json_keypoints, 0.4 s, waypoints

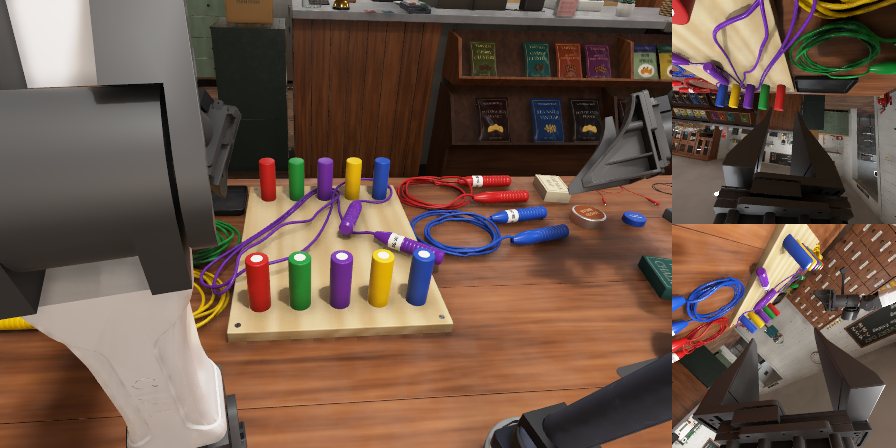R 257 -227 159, 39 85 -35, -66 52 54, 75. L 401 262 132, 64 -34 -69, 51 86 4, 30. Camera -142 251 416, 80 -25 -54, -28 -96 4
{"right": {"points": [210.3, -329.7, 200.3, 288.2, -251.8, 132.9, 225.5, -202.5, 184.5]}, "left": {"points": [324.8, 303.1, 214.7, 414.0, 284.1, 132.8, 388.5, 240.7, 130.6]}}

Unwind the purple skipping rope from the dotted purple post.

{"left": {"points": [297.3, 288.5, 255.3, 392.3, 292.9, 177.9, 379.7, 244.2, 176.1]}}
